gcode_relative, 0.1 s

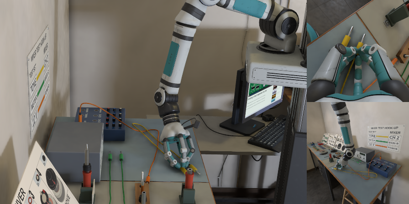R 360 396 20, -34 57 -75, 94 28 -20, 10, tips 0 -13 145, 12 -4 144, 8 11 144, -6 11 145, -13 -6 145. Camera 243 1944 853, 13 -92 -36, -99 -16 5

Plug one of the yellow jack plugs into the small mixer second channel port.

G91 G1 X0.0 Y0.0 Z0.0 A0.0 B0.0 C0.0 S0.0
M100 (index) -1.3 0.6 -0.7
M100 (middle) -1.1 -1.0 0.0
M100 (ring) 1.1 -0.8 -0.1
